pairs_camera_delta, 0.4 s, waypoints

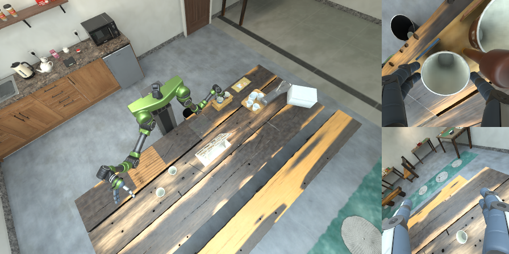R -454 495 1102, 40 91 8, -89 36 29, 126, tips 0 -75 146, 12 74 147, -12 74 147. L 383 -365 2085, 5 41 91, 99 7 -9, 95, tips 0 56 146, 12 -56 146, -12 -55 147. Base. Camera 1850, -6 -46 -89

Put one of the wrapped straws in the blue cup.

R: thumb thumb_x=+0 thumb_y=+0 thumb_z=+0 index index_x=+0 index_y=+0 index_z=+0 middle middle_x=+0 middle_y=+0 middle_z=+0 | L: position x=-7 y=-46 z=-91 thumb thumb_x=+0 thumb_y=+0 thumb_z=+0 index index_x=+0 index_y=+0 index_z=+0 middle middle_x=+0 middle_y=+0 middle_z=+0 | base forward=+0 left=+0 turn_left=+0.0
